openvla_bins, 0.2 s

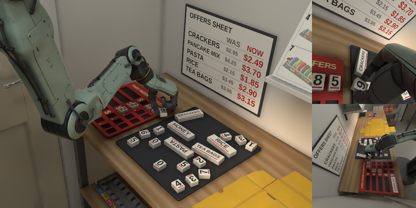R 28 21 1308, 0 84 54, 98 -10 15, 12, tips 19 33 149, 21 76 150, 8 52 87, -14 49 77. Camera 775, 2 -85 -53

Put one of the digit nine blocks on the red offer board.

115 126 132 126 172 157 21 128 128 128 128 128 128 128 128 128 128 128 128
